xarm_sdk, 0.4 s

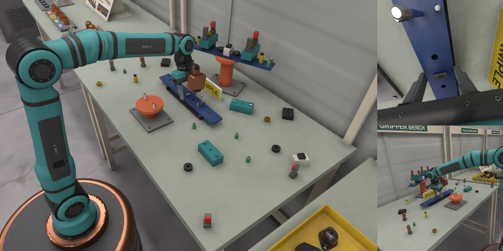R 664 119 39, 3 -21 -98, 99 15 0, 56. Base. Camera 221 -806 787, 32 67 -67, 90 -44 0
arm.set_servo_cartesian([664.3, 118.8, 39.3, -179.9, 12.1, 98.8])
arm.set_gripper_position(431)
base.move(0.0, 0.0, 0.0)

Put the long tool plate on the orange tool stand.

arm.set_servo_cartesian([610.5, 111.6, 121.3, -180.0, 12.1, 98.7])
arm.set_gripper_position(353)
base.move(0.1, -0.3, 0.0)
